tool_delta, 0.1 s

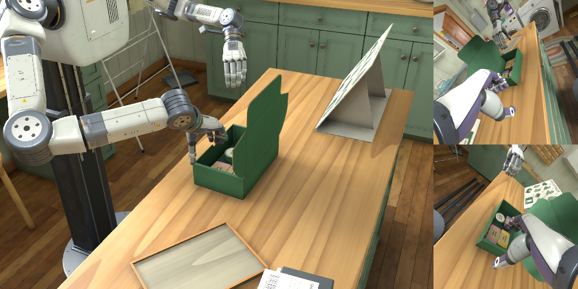R -60 685 1027, 4 100 7, 51 -8 86, 90, tips 15 -6 125, 21 99 126, 4 100 125, -13 100 121, -28 99 105. L 22 670 1410, 0 97 -22, 0 22 97, 48, tips 15 -15 124, 21 -78 125, 4 -78 125, -12 -79 121, -27 -81 109. Base. Camera 1624, -2 55 84, 100 3 0

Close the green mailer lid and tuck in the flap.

R498472494499500500501t500499500i500500500m500500500r500500500l500501500 L500500500500500500499t500500500i500500500m500501500r500500500 B500500500
